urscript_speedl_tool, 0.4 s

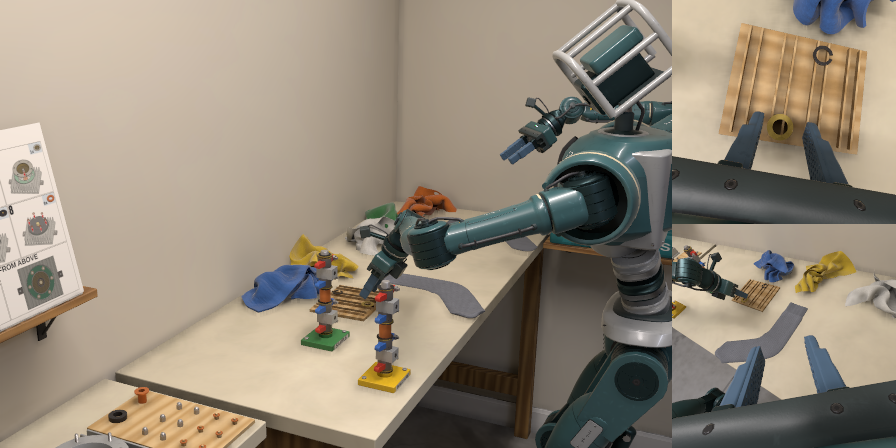R 464 458 2150, -80 57 -19, -22 1 97, 43. L 79 730 1874, -44 86 24, 46 -1 89, 42. Base. Camera 1605, 0 29 96, 100 0 0

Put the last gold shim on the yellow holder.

speedl(in_tool([0.000, 0.000, 0.000, 0.00, 0.00, 0.00]), a=5) # right
rq_move(155) # right
speedl(in_tool([-0.006, -0.001, 0.020, 0.01, 0.00, -0.02]), a=5) # left
rq_move(157) # left
set_base([0.000, 0.000, 0.000])
